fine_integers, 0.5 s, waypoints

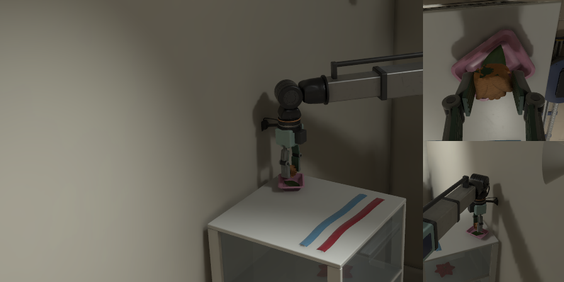R 539 -528 934, 0 0 -100, -100 3 0, 42. Camera 2010 374 1708, -73 -59 -36, -60 79 -7
53875,-52788,93363,-21836,22580,29,4220

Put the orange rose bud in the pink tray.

53878,-52811,91362,-21810,22641,71,4925
